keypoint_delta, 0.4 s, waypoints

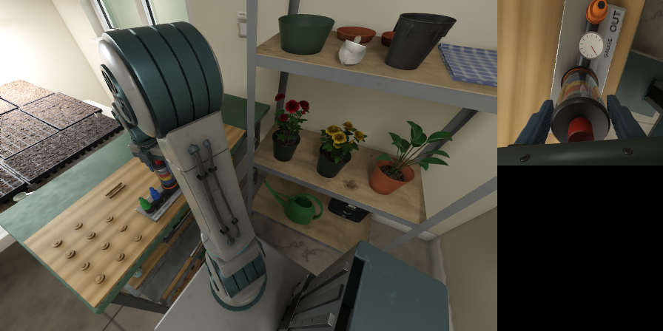R -297 488 419, 1 100 0, 98 -1 -18, 63. Base. Camera 1459, 0 75 67, 100 0 0

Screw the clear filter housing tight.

R500500500548500491452500509
